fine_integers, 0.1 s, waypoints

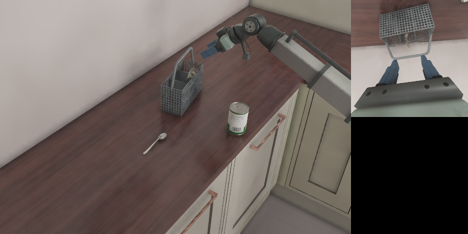R 820 -474 262, 70 -28 -66, 36 93 -2, 60. Camera 864 998 1065, 4 -79 -61, -100 -7 2
81965,-47430,26163,4114,22671,-2067,5954

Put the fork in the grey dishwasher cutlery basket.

done
